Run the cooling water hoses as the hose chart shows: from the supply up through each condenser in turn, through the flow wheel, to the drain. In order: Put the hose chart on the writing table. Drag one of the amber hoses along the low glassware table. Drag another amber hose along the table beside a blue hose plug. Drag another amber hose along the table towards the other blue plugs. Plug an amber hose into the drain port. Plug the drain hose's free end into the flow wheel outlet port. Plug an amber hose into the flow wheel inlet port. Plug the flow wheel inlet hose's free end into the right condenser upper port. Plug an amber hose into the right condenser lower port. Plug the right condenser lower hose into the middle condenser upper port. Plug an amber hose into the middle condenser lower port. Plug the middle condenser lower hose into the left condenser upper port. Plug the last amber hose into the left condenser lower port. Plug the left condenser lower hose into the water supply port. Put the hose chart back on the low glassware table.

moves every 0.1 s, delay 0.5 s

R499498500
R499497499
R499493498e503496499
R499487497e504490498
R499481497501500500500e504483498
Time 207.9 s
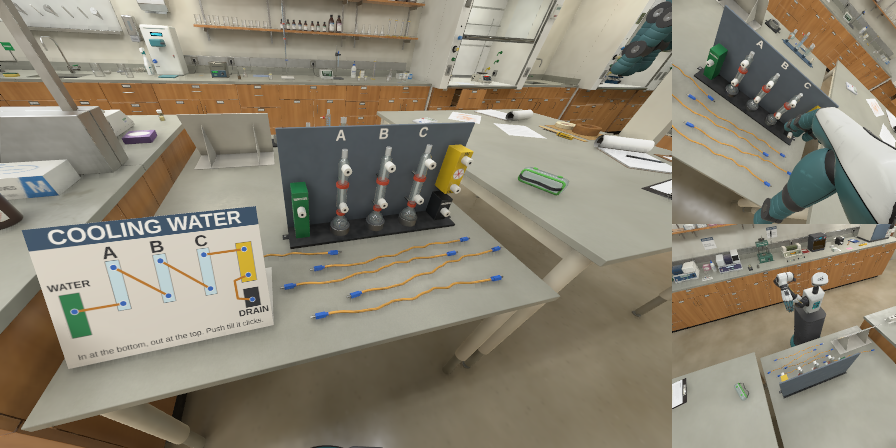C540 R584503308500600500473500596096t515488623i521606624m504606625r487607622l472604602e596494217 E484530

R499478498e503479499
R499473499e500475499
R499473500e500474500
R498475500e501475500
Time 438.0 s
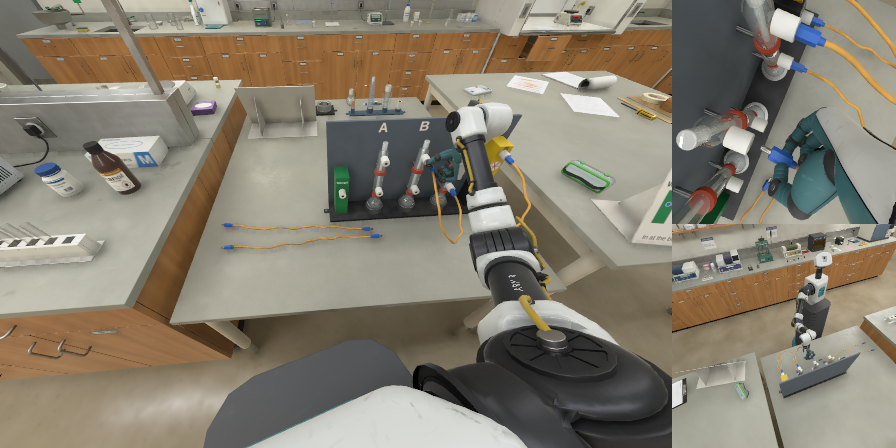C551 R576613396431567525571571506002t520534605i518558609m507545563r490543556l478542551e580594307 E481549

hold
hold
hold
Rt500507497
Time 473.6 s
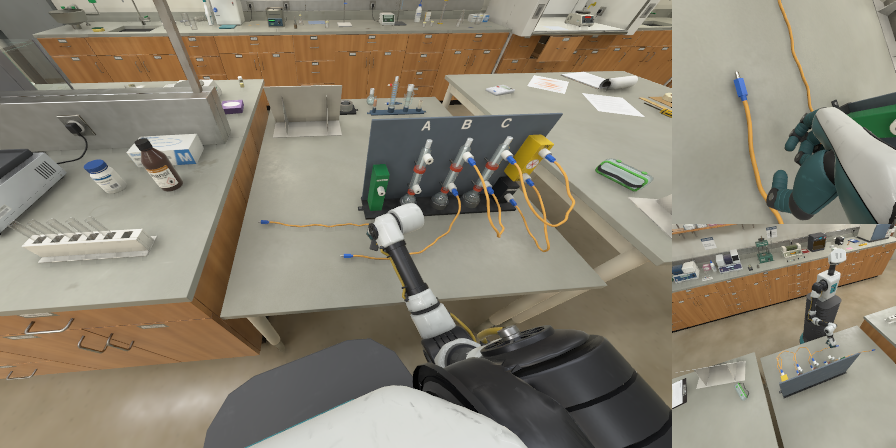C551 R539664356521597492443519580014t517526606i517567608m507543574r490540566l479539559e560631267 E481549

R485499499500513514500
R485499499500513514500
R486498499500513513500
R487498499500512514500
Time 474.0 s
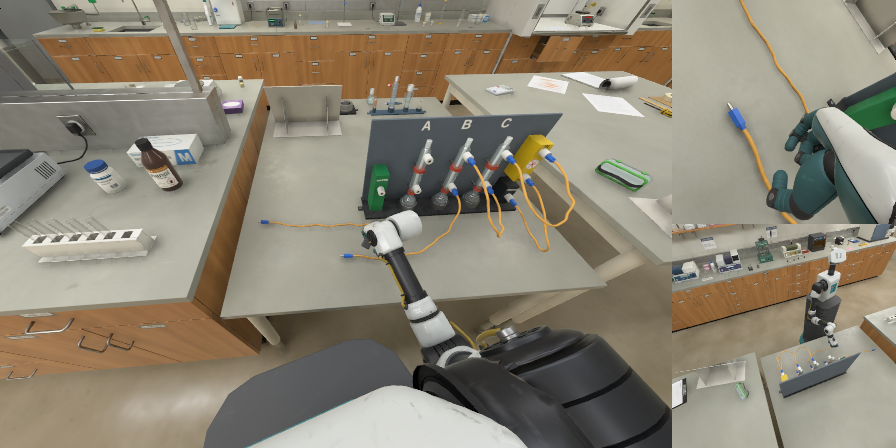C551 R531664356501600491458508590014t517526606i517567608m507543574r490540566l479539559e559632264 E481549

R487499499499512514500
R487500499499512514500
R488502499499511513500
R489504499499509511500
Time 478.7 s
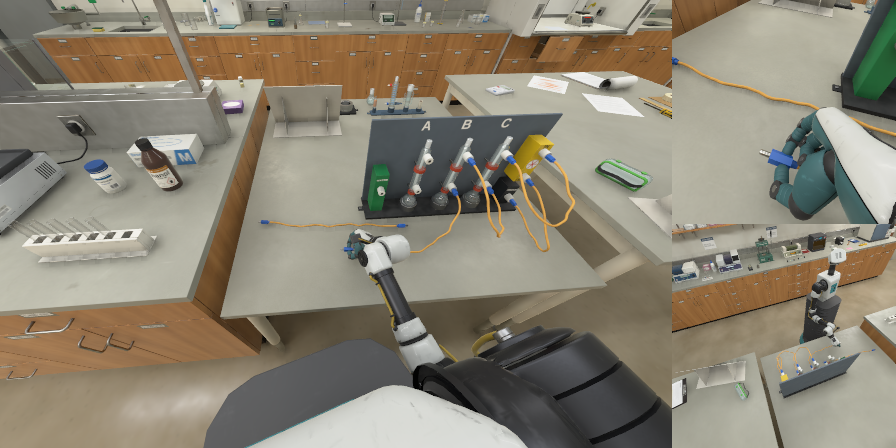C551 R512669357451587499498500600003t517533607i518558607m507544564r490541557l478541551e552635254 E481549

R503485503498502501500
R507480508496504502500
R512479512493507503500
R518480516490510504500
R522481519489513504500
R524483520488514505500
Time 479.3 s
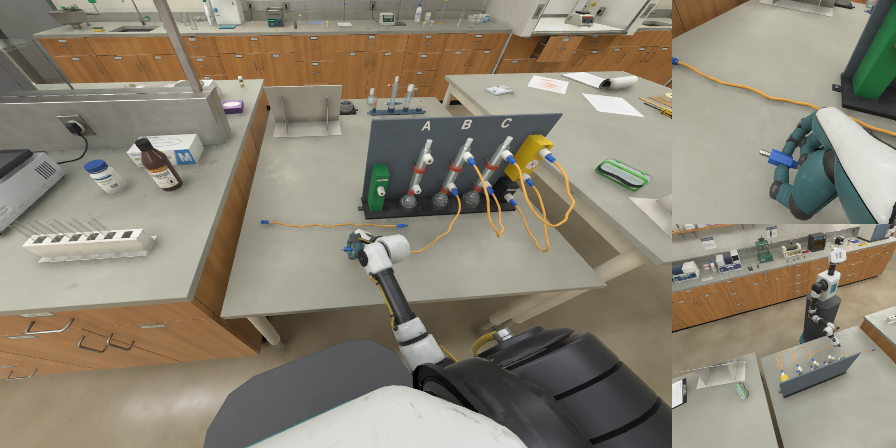C551 R513667357451587498499501600003t517533607i518558607m507545562r490543556l478542551e553635255 E481549

R524483520489515505500
R525482520490515504500
R526482519490515504500
R527481518490516504500
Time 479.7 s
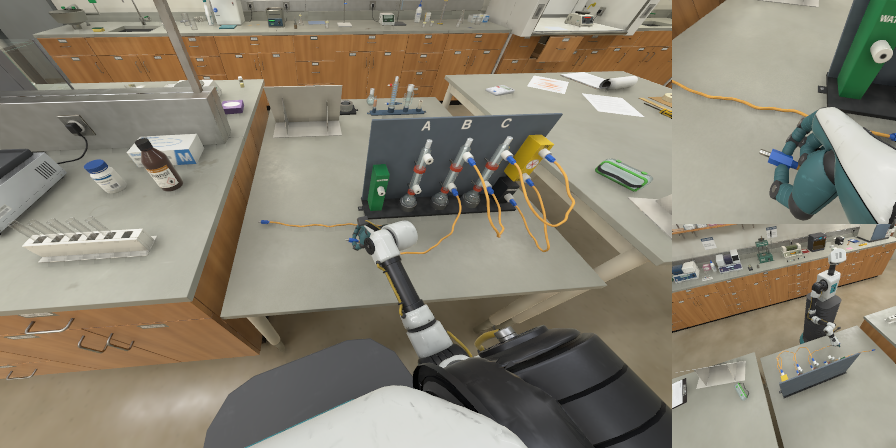C551 R519659362446584495510513599003t518533607i518558607m507545562r490543556l478542551e561632265 E481549

R528480517490516503500
R527479516491516503500
R527478515491517504500
R526478513492517504500
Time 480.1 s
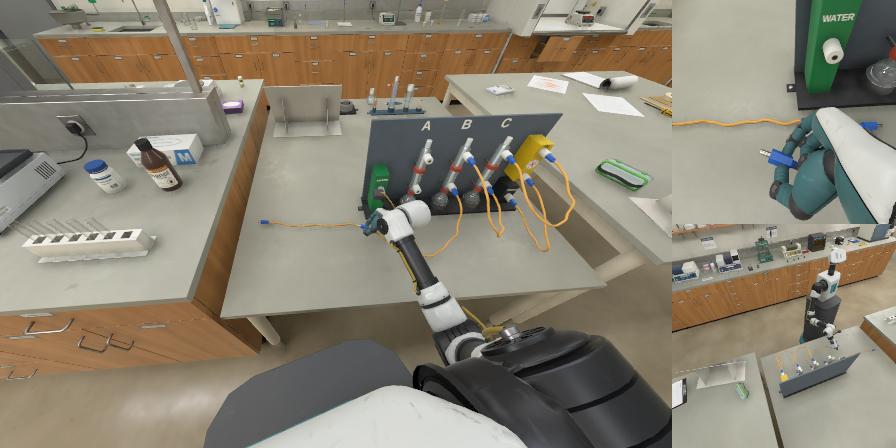C551 R529652371439579494529529591003t518533607i518558607m507545562r490543556l478542551e569626275 E481549

R527477512492517504500
R527477511493516504500
R528477510493516503500
R528476509492517503500
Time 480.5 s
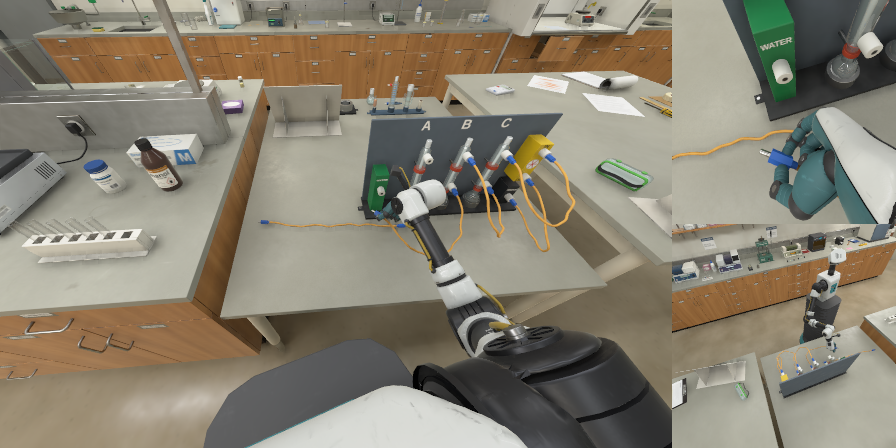C551 R540645378434575498547543577003t518533607i518558607m507545562r490543556l478542551e576619283 E481549

R527476508493517504500
R528475507494517504500
R529475506493518504500
R528474507493518504500
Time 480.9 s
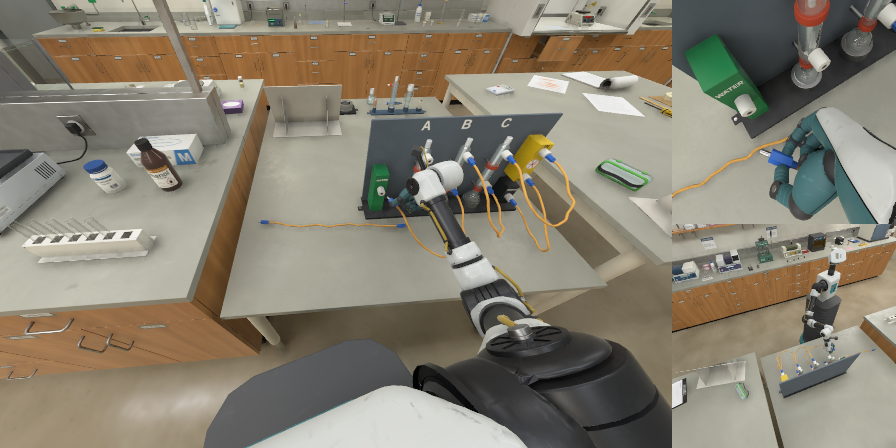C551 R553634385430571508562556555003t518533607i518558607m507545562r490543556l478542551e582611289 E481549

R527475507494517503500
R525476508495515503500
R521479510496514503500
R514484511497510502500
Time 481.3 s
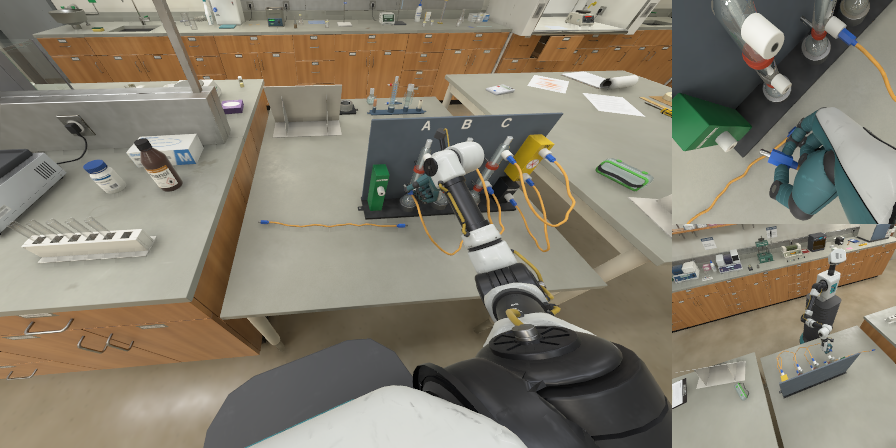C551 R564626388429568518569563535003t518533607i518558607m507545562r490543556l478542551e587603293 E481549

R506490512498506501500
R501494509499503501500
R499497504
hold
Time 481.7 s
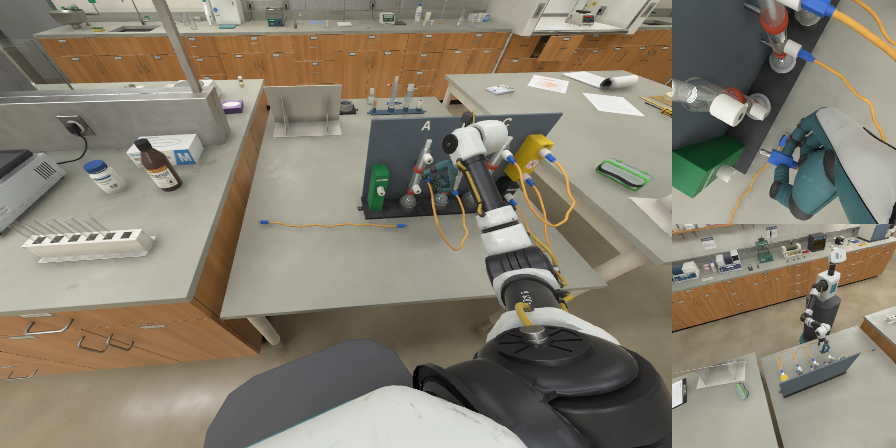C551 R576616393431566530571570510003t518533607i518558607m507545562r490543556l478542551e588596299 E481549

R500497498500500499500
hold
hold
hold
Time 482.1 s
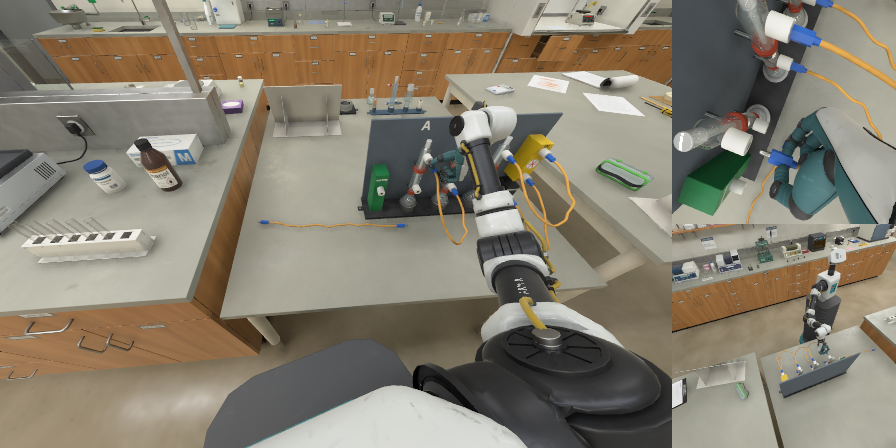C551 R578613397432565533570571505003t518533607i518558607m507545562r490543556l478542551e583594304 E481549

hold
R499498498
R499498497
hold
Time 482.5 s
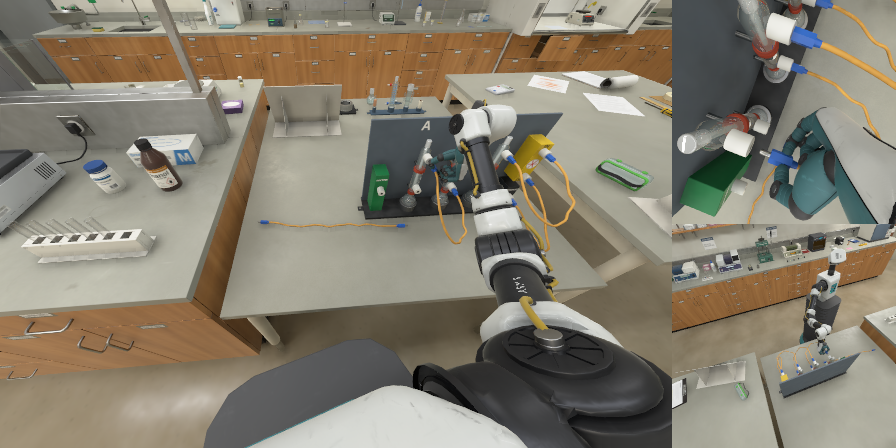C551 R578613397432566533571571505003t518533607i518558607m507545562r490543556l478542551e583594304 E481549

hold
hold
R500498500499499500500
R500498501497498500500
R499498501497498500500
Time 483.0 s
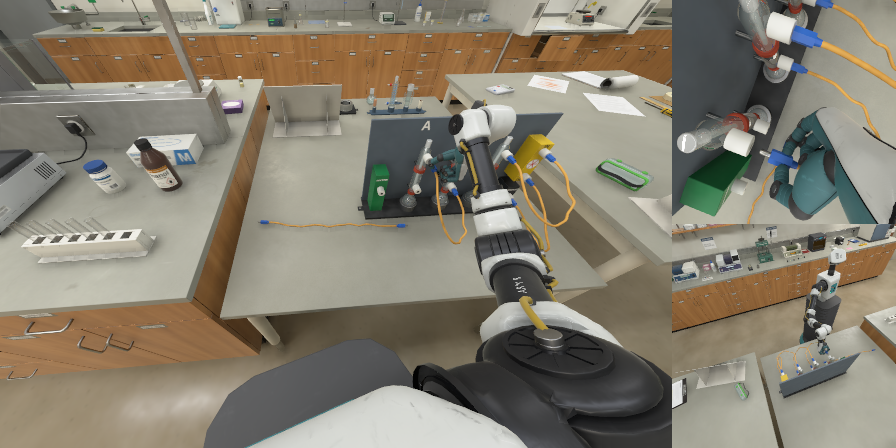C551 R578613397432566532571571505003t518533607i518558607m507545562r490543556l478542551e583594304 E481549

R499498501497498500500
R500498501
R499497502
R498498503
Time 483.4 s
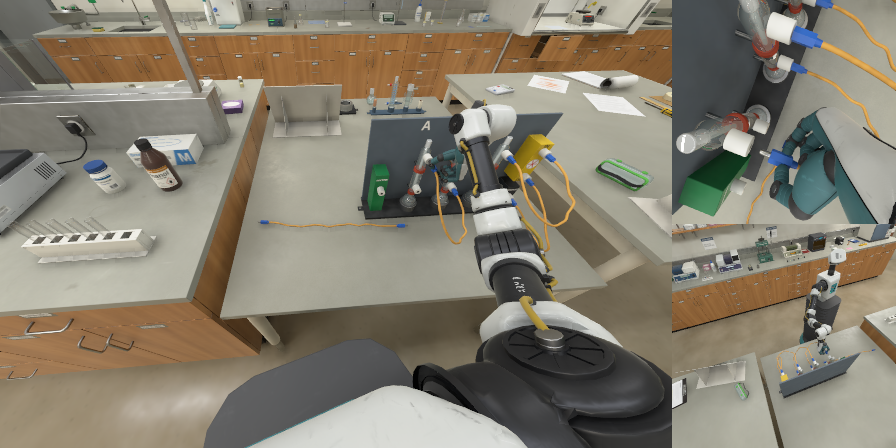C551 R578613397432566530570571504003t518533607i518558607m507545562r490543556l478542551e582594306 E481549

R498498504
R499498504
R499497504
R498497503
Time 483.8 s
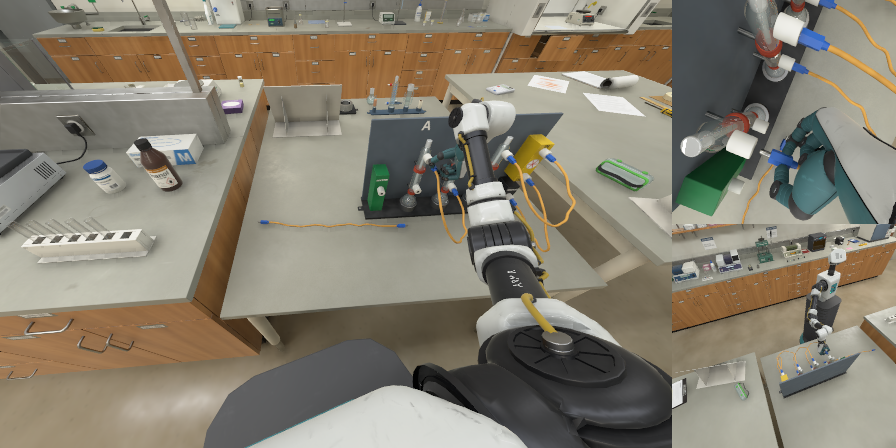C551 R578613398431567527570571503003t518533607i518558607m507545562r490543556l478542551e579592308 E481549

R497498504t502511494i502490495
R497497506t502513493i502488493
R497497506t503515492i503486492
Rt503517490i503484491
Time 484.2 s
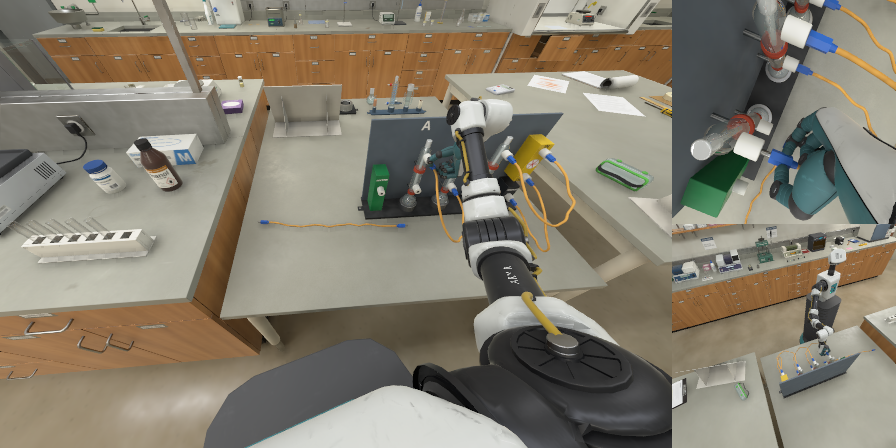C551 R578613401431567527570571503003t517533607i518558607m507545562r490543556l478542551e576591311 E481549

R497498503t504519489i504483489
Rt504520488i504481488
hold
hold
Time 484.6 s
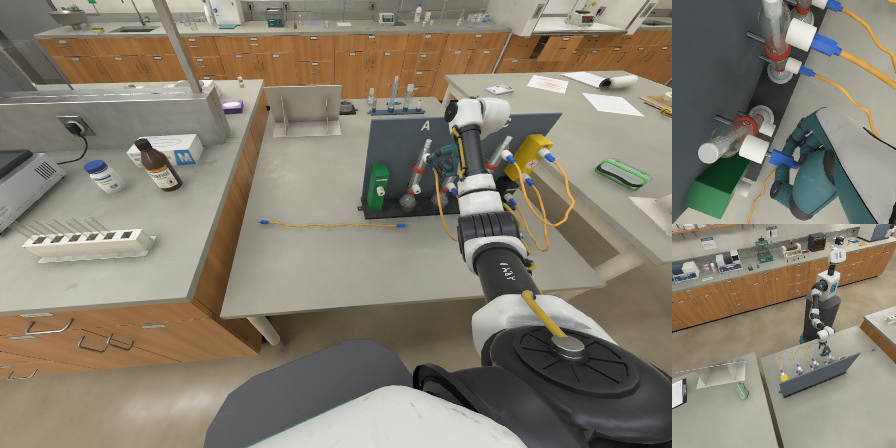C551 R578613403431567527570571503003t517533607i518558607m507545562r490543556l478542551e574589313 E481549

hold
R496497504
R495497506
R494497508
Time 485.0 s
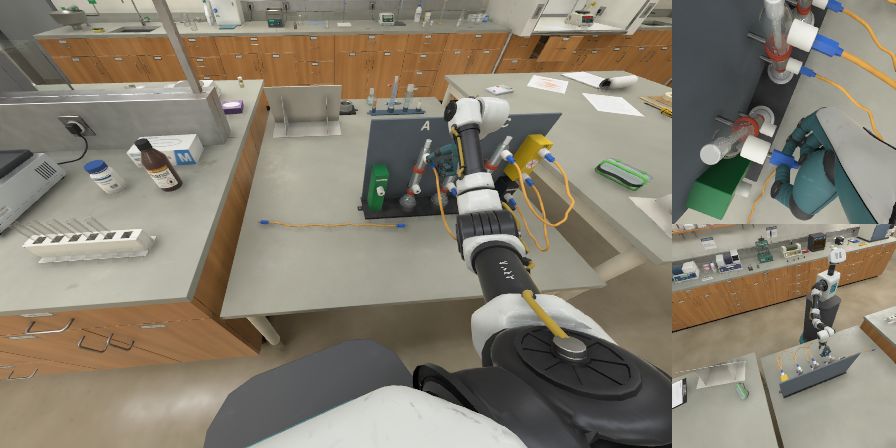C551 R578613403431567527570571503003t517534606i519558607m507545562r490543556l478542551e573589314 E481549

R494497509
R495497509
hold
hold
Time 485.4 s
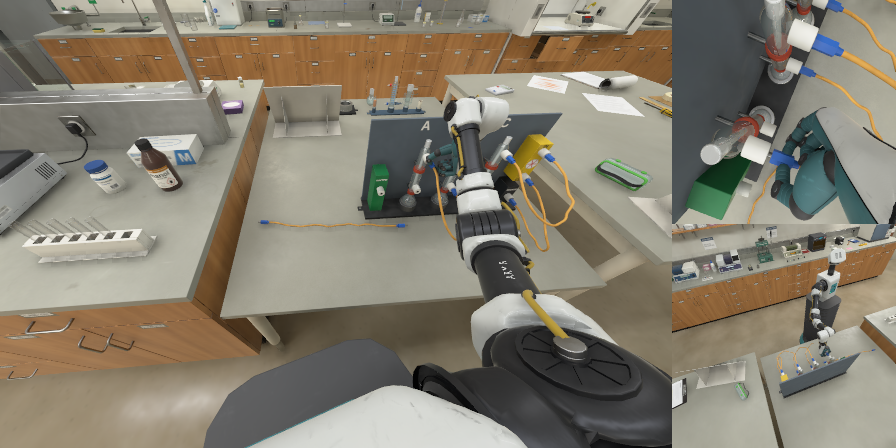C551 R578613403431567527571571503002t516534606i519558607m507545562r490543556l478542551e573589314 E481549

hold
R498497501
R499497498
R500498497
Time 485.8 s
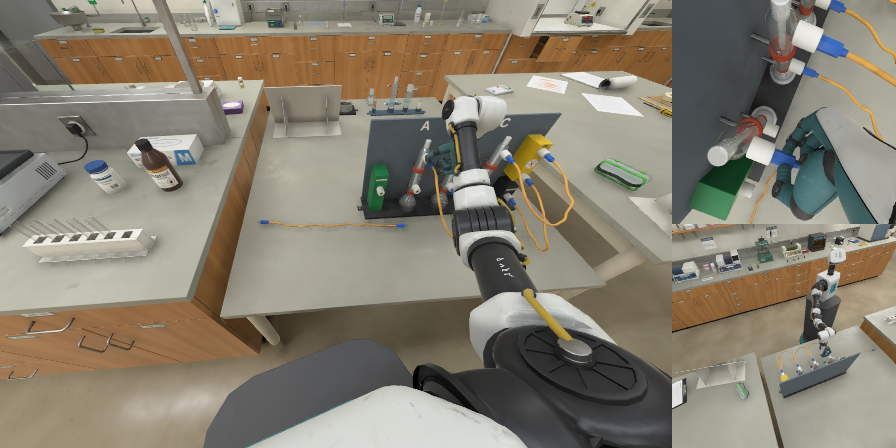C551 R577613405431567527570571502002t515535605i518558607m507545562r490543556l478542551e571587316 E481549

R500498496
hold
Rt502518489i503483489
Rt502514492i503486492l500500499
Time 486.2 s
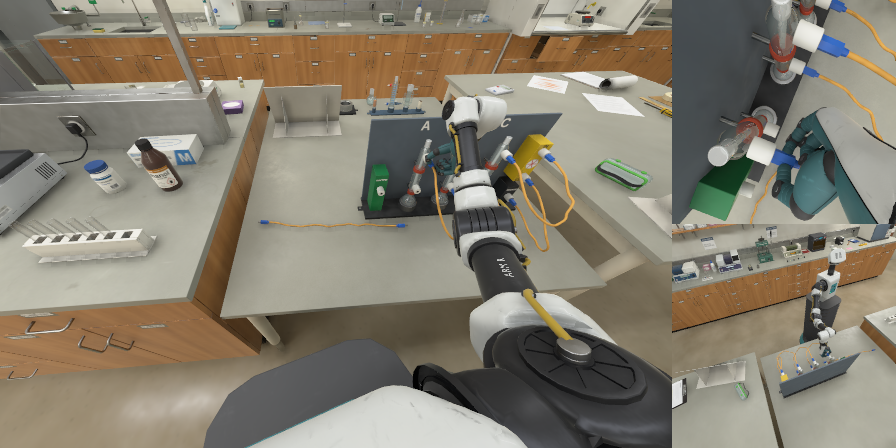C551 R577613404431567528570571503002t516534606i519558607m507545562r490543556l478542551e572588314 E481549

Rt501509495i501490495m500501499r500501499
hold
Rt500505498i501495498m500500499
Rt500501500i500499500m500499501r500499501l500500501
Rt500498500i500502500
Rt500496499i500503499
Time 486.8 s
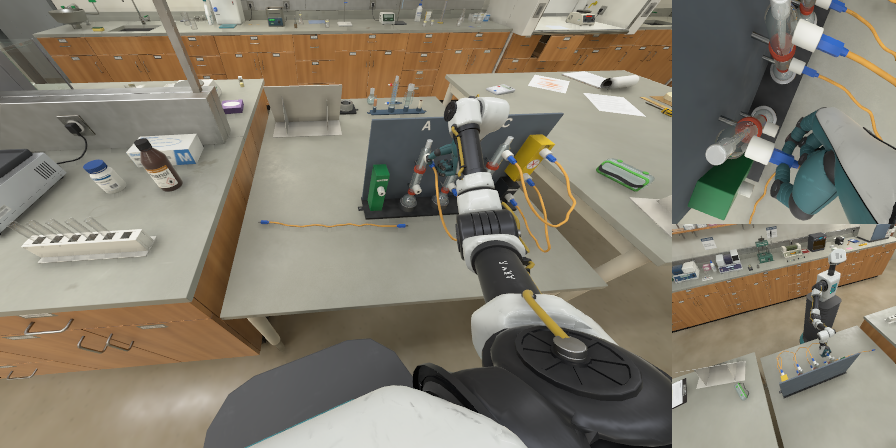C551 R578613403431567527570571503002t517534606i518558607m507545562r490543556l478542551e573589313 E481549

Rt499492500i499508499m500499503r500499502l501499502
Rt500492501i499509500m500499506r500499504l501499503
Rt500496500i499506500r500499503l501498505
Rt501500499i500502500m500500506r500498506l501497504
R502494496t500502499m500500506r500499505l501498503
R507489491r500499505l501499504
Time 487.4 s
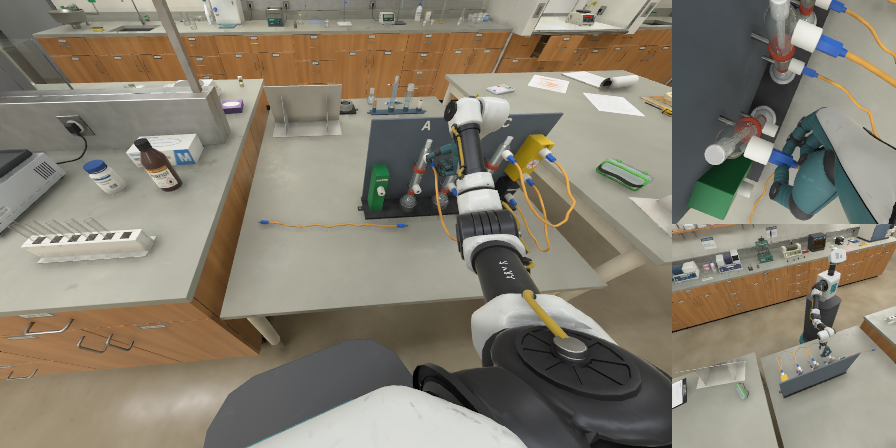C551 R578613403431567527570571503007t517530606i518561607m507545563r490543556l477542551e574589313 E481549

R509482488501498498500r500500502
R507476488503495495500r500500502l500500502
R501476491505491492500m500500501
R494481493505489489500
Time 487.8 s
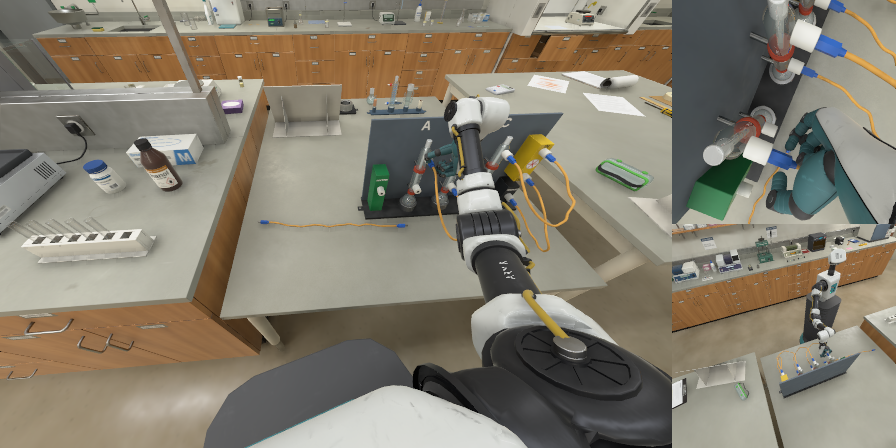C551 R578613403431567527570571503016t517525606i517568607m507544570r490541562l478539556e574589313 E481549

R488487496506487488500
R485490497506486488500
R485493496506486487500
R485495495505487487500
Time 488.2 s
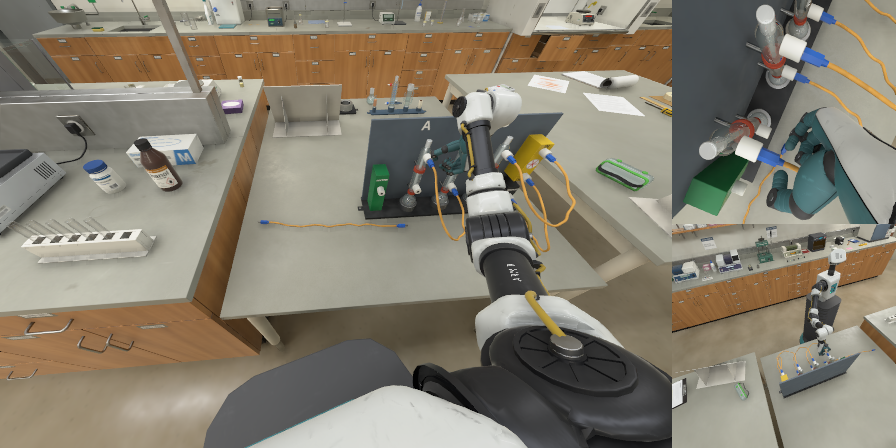C551 R581606399433570526574567509014t517526606i517568607m507544573r490540565l479539559e579589310 E481549

R483497494505487487500
R482499494505487487500
R481502493504486487500
R480505491503486487500
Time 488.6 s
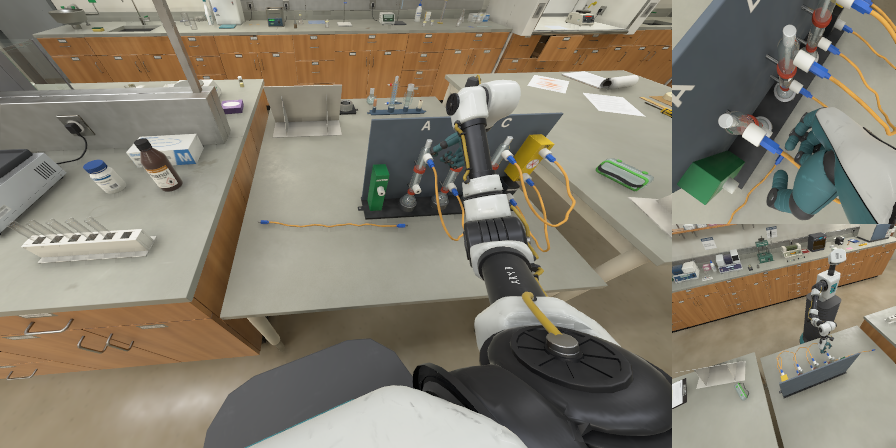C551 R577602398442579521580552528014t517526606i517568607m507544574r490540566l478539559e576592310 E481549

R480509489502486487500
R479515487501486487500
R478520486500486487500
R479526485499486488500
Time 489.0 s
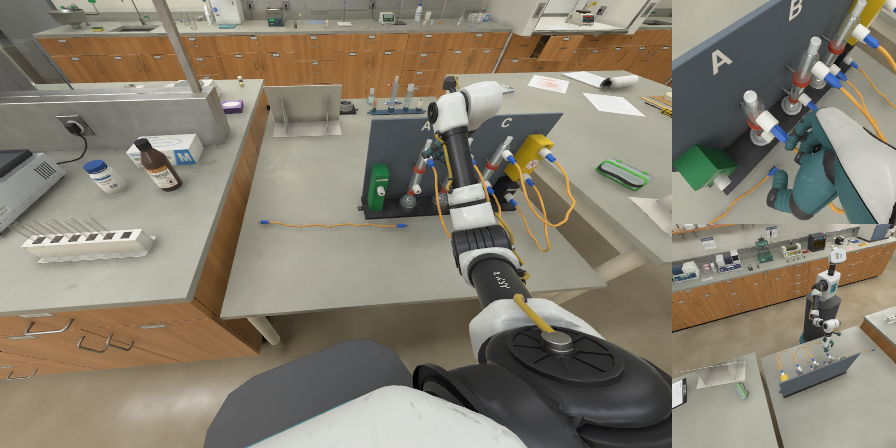C551 R571602396454587517582534547014t517526606i517568607m507544574r490540566l478539559e571599308 E481549

R481531484497486488500
R484535485496486487500
R486537487496486487500
R490537490496486487500
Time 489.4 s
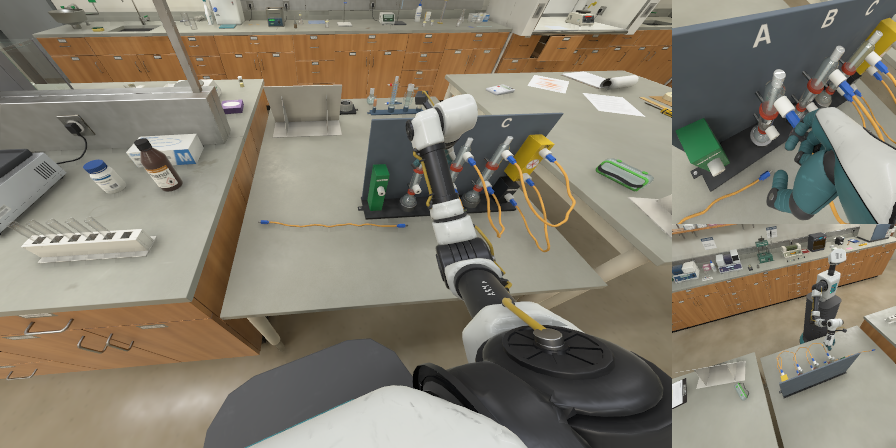C551 R563608391469594511575517564014t517526606i517568607m507544574r490540566l478539559e564607304 E481549

R495535494496487487500
R498533498496487487500
R500530501497487487500
R502528503498487486500
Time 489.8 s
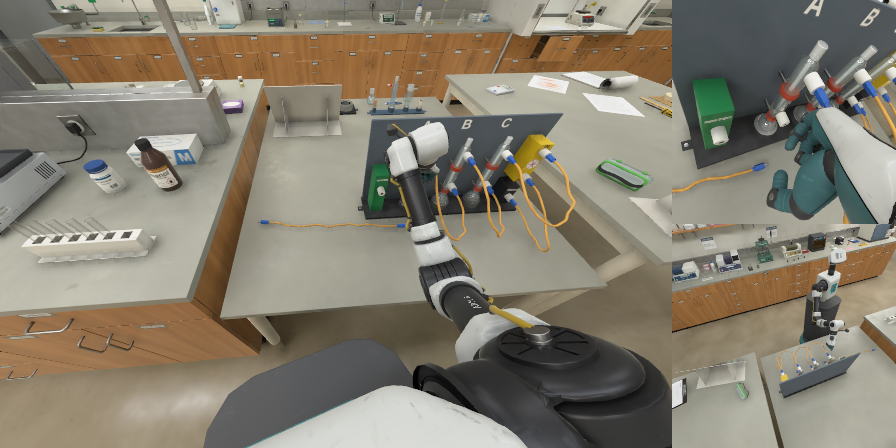C551 R556624384488599501561507579014t517526606i517568607m507544574r490540566l478539559e557617296 E481549

R504525505498487486500
R505524505498487486500
R506522506498487486500
R506522507498487486500
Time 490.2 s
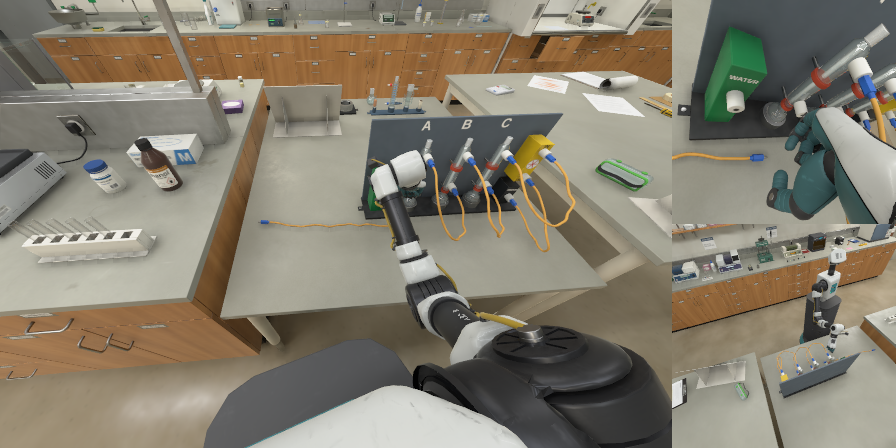C551 R556637383505600495547502588014t517526606i517568607m507544574r490540566l478539559e551622291 E481549

R506521508498486487500
R505521508497486487500
R505522507497487487500
R505521506498489489500
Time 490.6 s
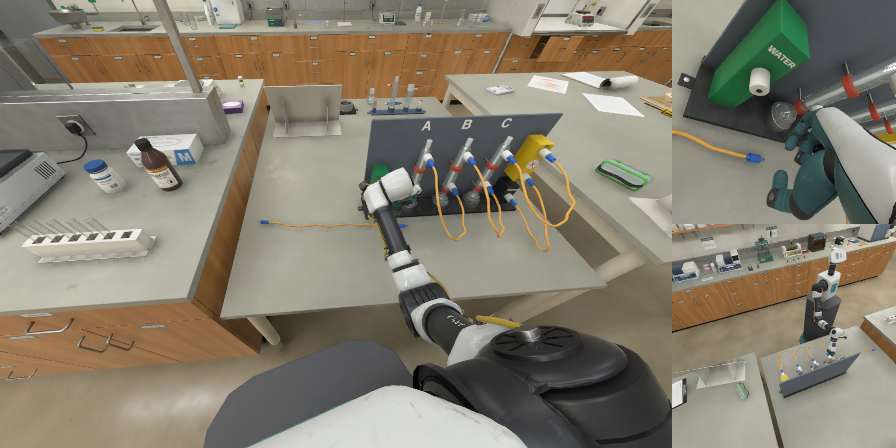C551 R559650386529596494527497596014t517526606i517568607m507544574r490540566l478539559e549624288 E481549

R505519504499491491500
R505517502499493494500
R504512501500495497500
R502504500
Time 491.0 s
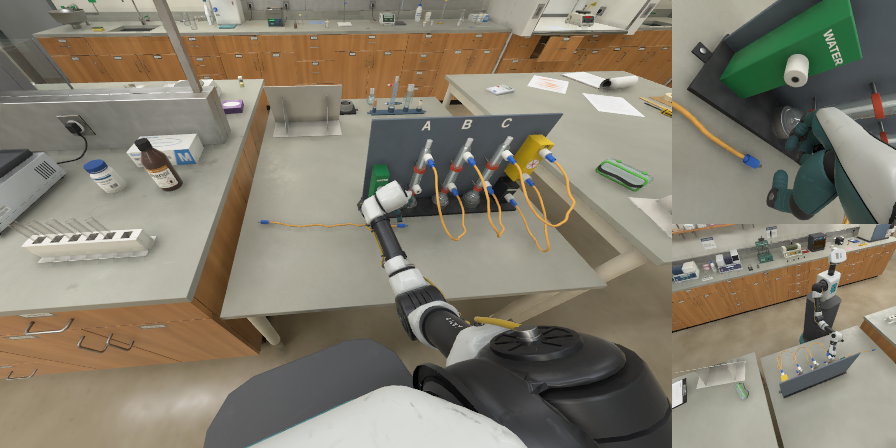C551 R562658390545589497509499600014t517526606i517568607m507544574r490540566l478539559e547624288 E481549

hold
hold
R502506499
R505515500
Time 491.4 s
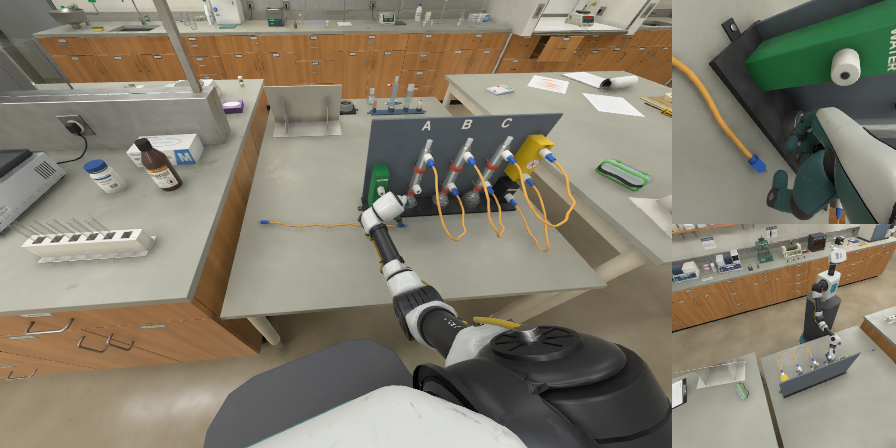C551 R565666392555583501497501600014t517526606i517568607m507544574r490540566l478539559e547624288 E481549

R507521500
R507521500
R505517499500500499500
R503511499
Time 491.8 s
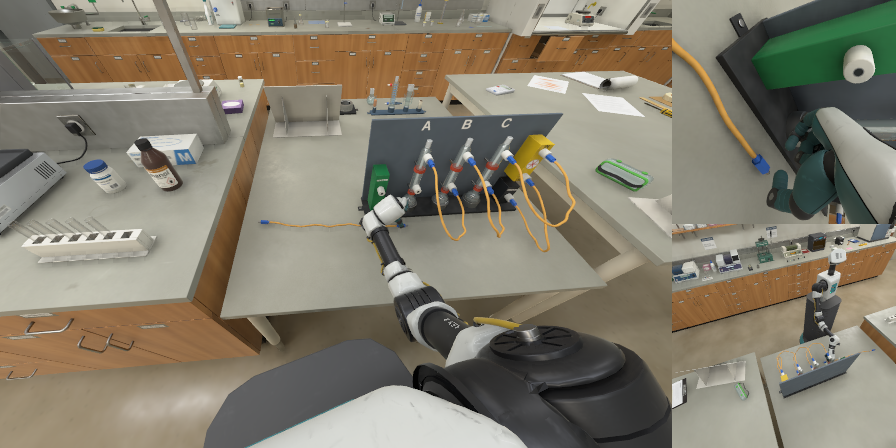C551 R566669392555583502496500600014t517526606i517568607m507544574r490540566l478539559e547624288 E481549

R501505499
hold
hold
Rt501505500i500496501
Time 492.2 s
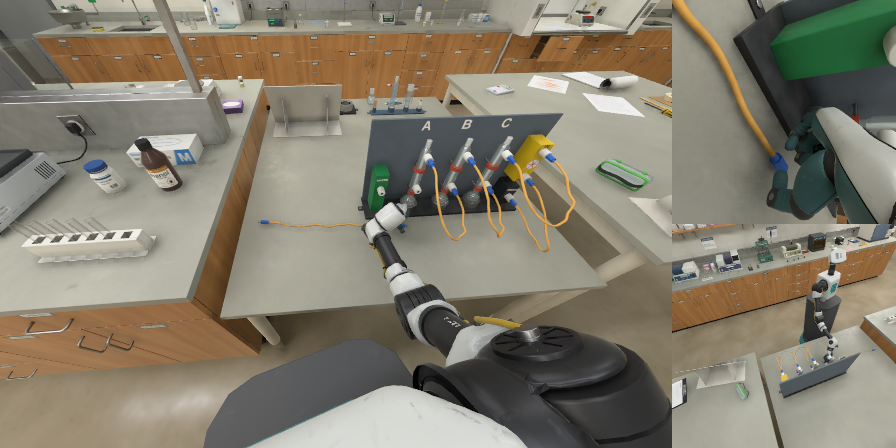C551 R568677392556583502496501600014t517526606i517568607m507544574r490540566l478539559e547624289 E481549

hold
hold
Ri500495500
Ri501495500
Rt500501500
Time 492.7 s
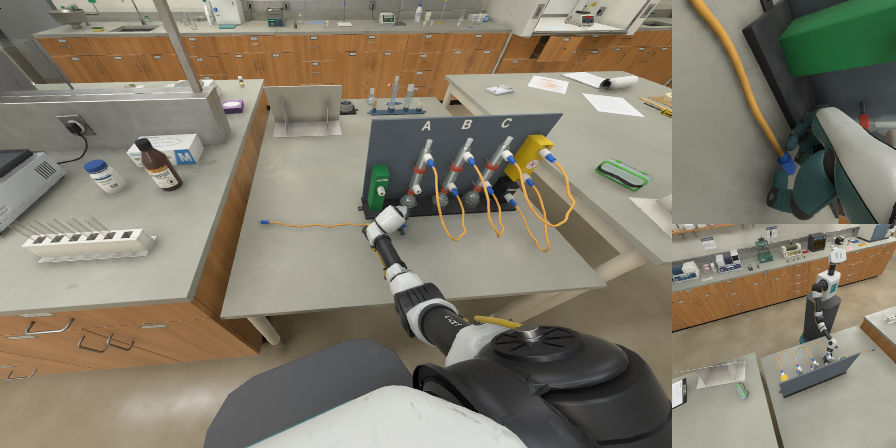C551 R569679393556583502496500600014t517526606i517568607m507544574r490540566l478539559e547623289 E481549

Rt500502500i501495500
Rt500501499i500497499
Rt501509495i502490495m500500497r500500498l501501498
Rt502517491i503484490r500500497
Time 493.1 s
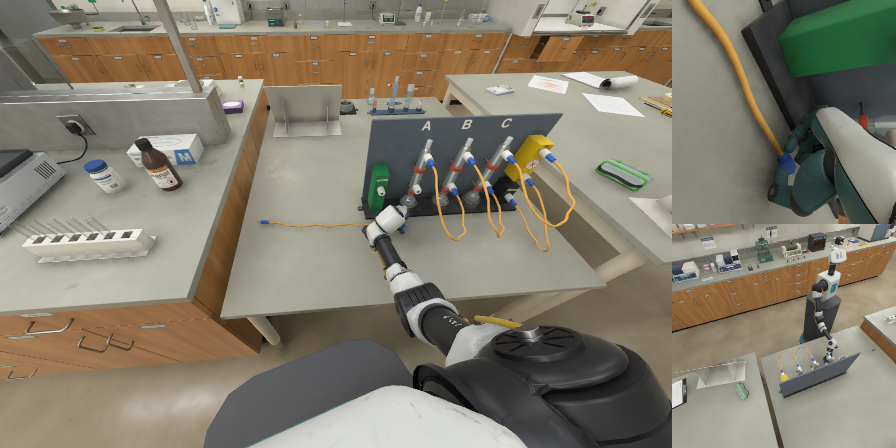C551 R569679393556583502496500600007t518531606i518563608m507544574r490540566l478539559e547623289 E481549

R500499497t502519490i504483489m500500497l501501497
R499495497t502520490i503482489m500500497r500500497
R499489498i503481489m500500497r500500497l500500498
R499480500t501516492i503485493m500500497l500500498
R500475500t501511494i502489495m500500497r500500497l500500498
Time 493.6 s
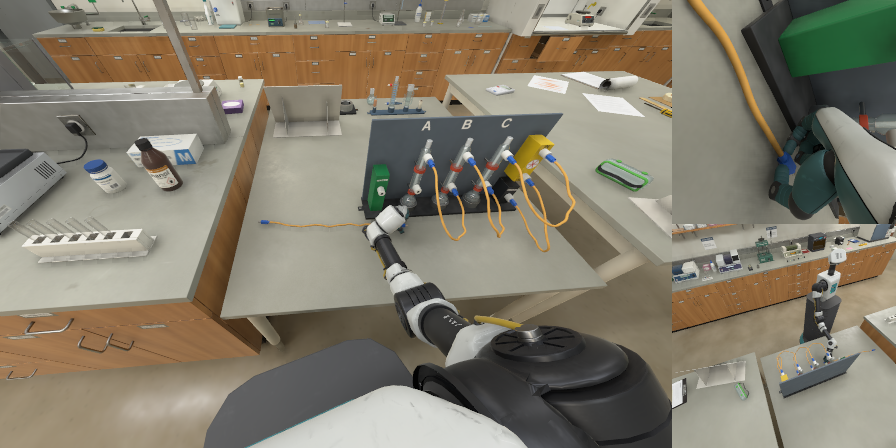C551 R569679393556583502496500600003t518534605i519560607m507544572r490540564l479540558e547623289 E481549

R500476499t500508495i501492496m500500497l500501498
R500481499m500500497r500501497l500501498
R499488499m500500497r500501497l500501498
hold
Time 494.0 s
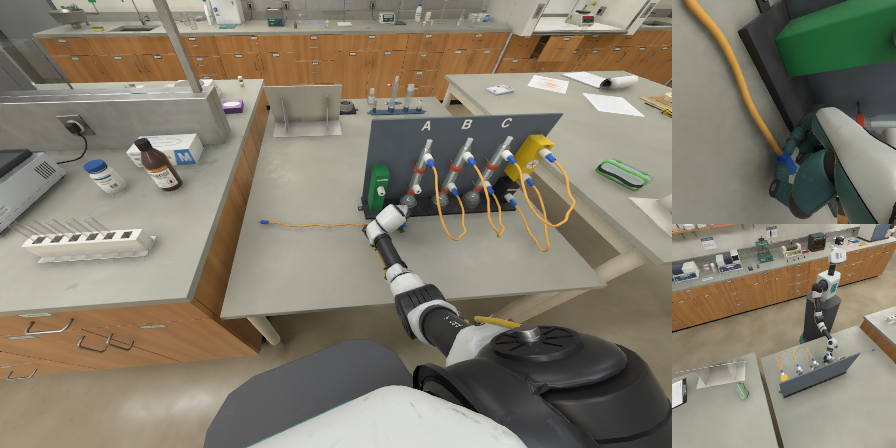C551 R569675392556583502496500600002t518534606i518559607m507544569r490540561l479540555e548624288 E481549

hold
Rm500501499r500501499l500501499
hold
R500494499
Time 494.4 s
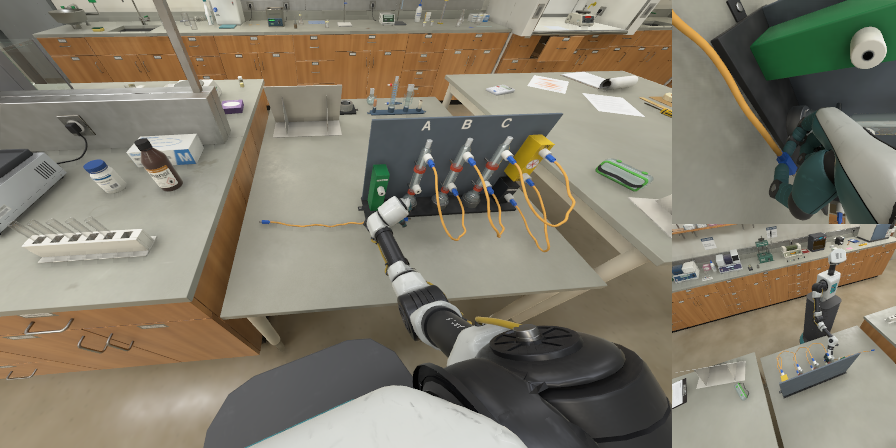C551 R569668392556583502496500600003t518534606i518559607m507544565r490541558l478541553e549624288 E481549

R501487499498498499500
R502482498496495497500
R502482498494493495500
R502486497492490493500
R503489498490488492500
R503491498489487491500
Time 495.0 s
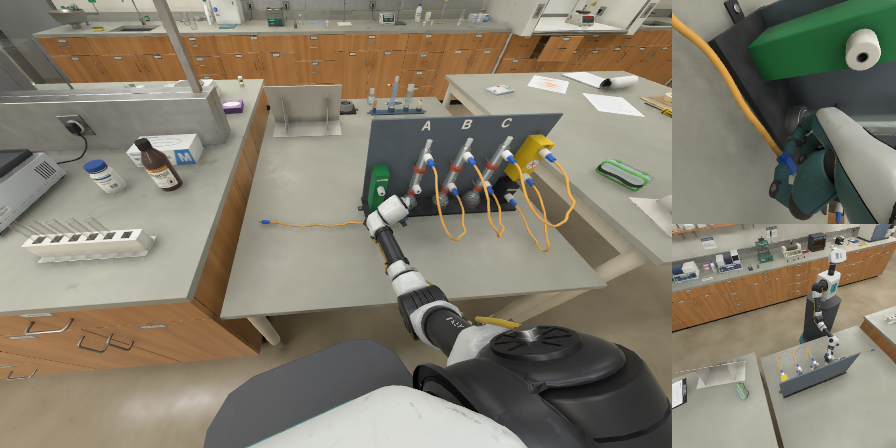C551 R569667392556583502496501600003t518534606i518559607m507545563r490542556l478542551e549624288 E481549

R503492498489486491500
R502494498490486492500
R502495498490486493500
R502494499490486493500
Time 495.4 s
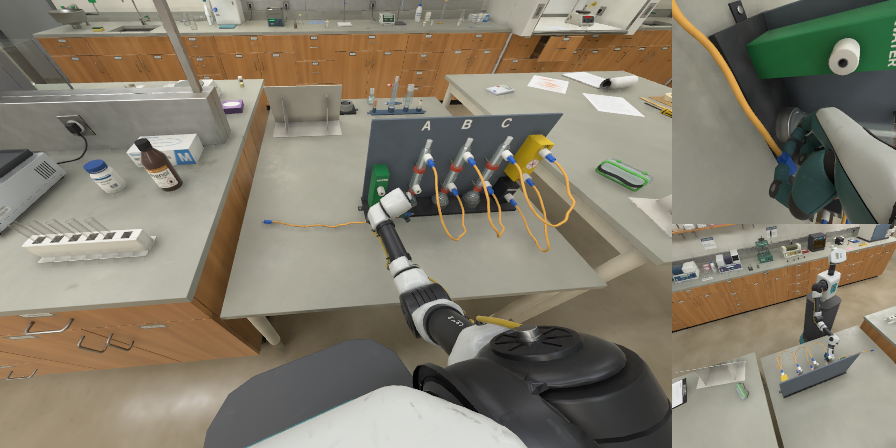C551 R570661392563578501484511598003t518534606i518559607m507545563r490542556l478542551e550623289 E481549

R502494499490485493500
R502494499490485493500
R503494499491485492500
R503493499491485493500
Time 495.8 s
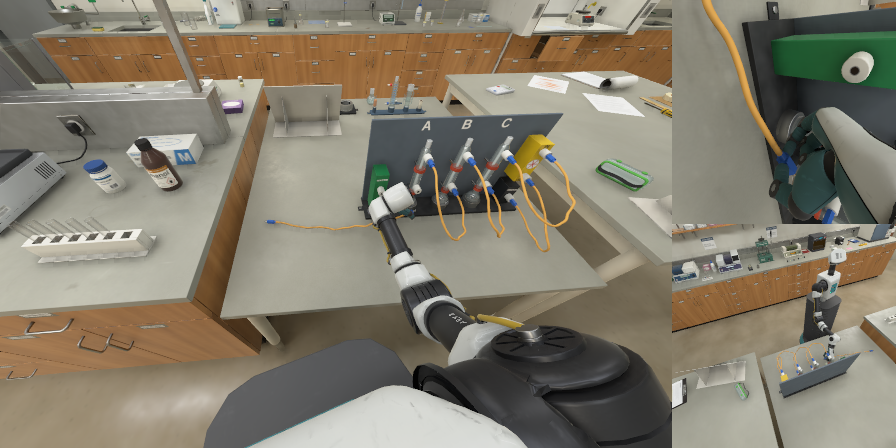C551 R572658392571570503468529590003t518534606i518559607m507545563r490542556l478542551e551622291 E481549

R503493499491485493500
R503493499491485493500
R503493498491485493500
R504492498490485493500
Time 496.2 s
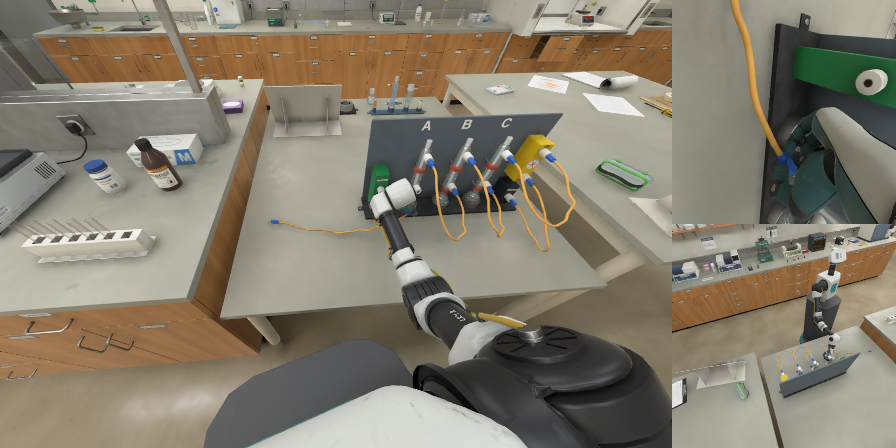C551 R573656392577563509454546576003t518534606i518559607m507545563r490542556l478542551e551621293 E481549

R505492498490485492500
R506491498491485492500
R507491498491485493500
R507491498491485493500
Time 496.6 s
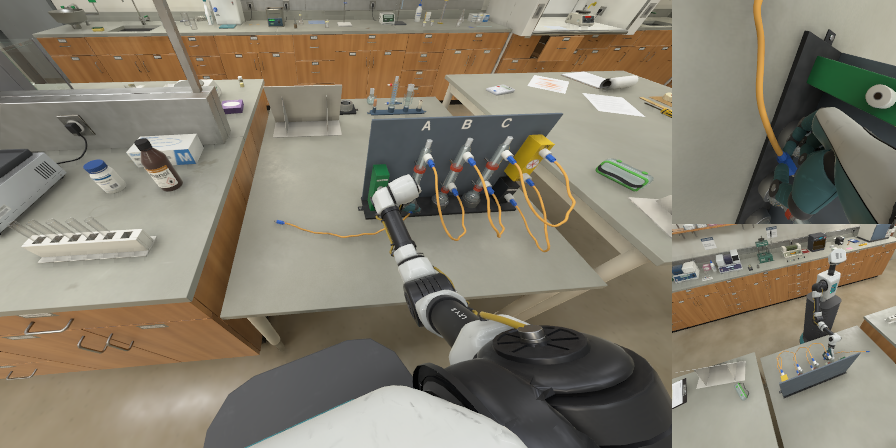C551 R575654392580556519444560558003t518534606i518559607m507545563r490542556l478542551e552620294 E481549

R507492498491485493500
R507492499490485493500
R507491501490486493500
R505492504491487494500
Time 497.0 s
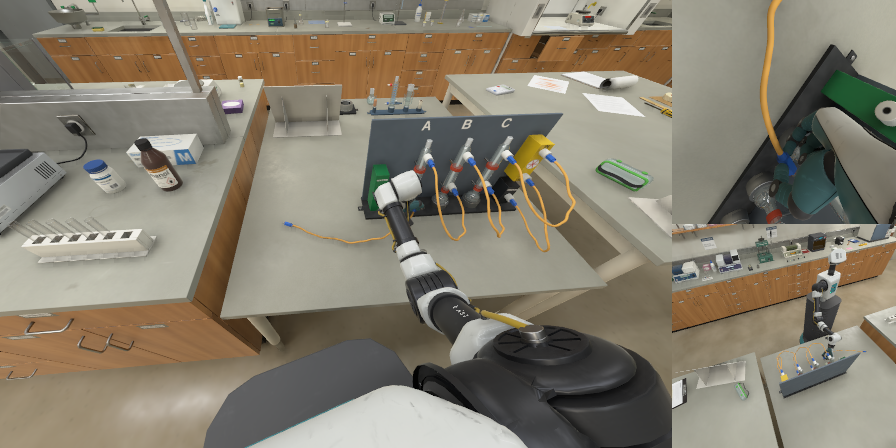C551 R578651392581550531441574533003t519534606i518559607m507545563r490542556l478542551e554619295 E481549

R504492507493488495500
R503494509494490496500
R501495511496494497500
R499496509498497498500
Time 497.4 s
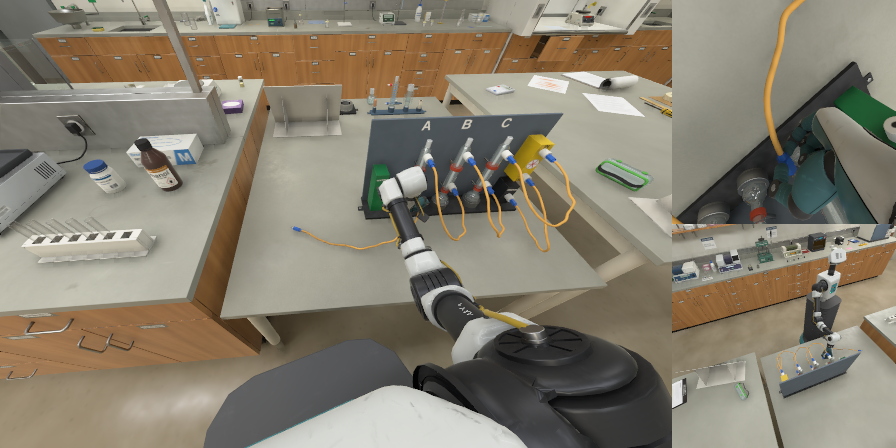C551 R580648393578547541444582512003t519534606i518559607m507545563r490542556l478542551e555617297 E481549

hold
R499497500
Rr499501499
R500498499
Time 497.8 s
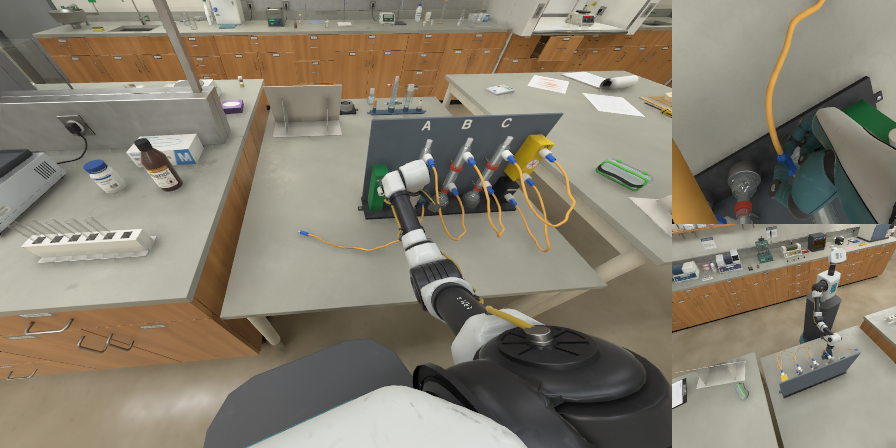C551 R582646397574546548450586495003t519534606i518559607m507545563r490542556l478542551e554613301 E481549

hold
hold
Rt500510495i502491495
Rt500509496i502492496
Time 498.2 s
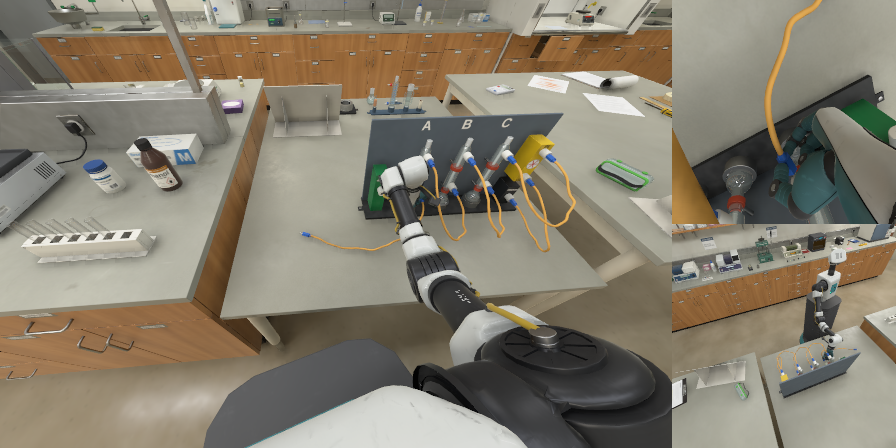C551 R582646399574546549451587494003t519534606i518559607m507545563r490542556l478542551e553612303 E481549

Rt500510495i502491496
Rt499509495i501492496
hold
hold
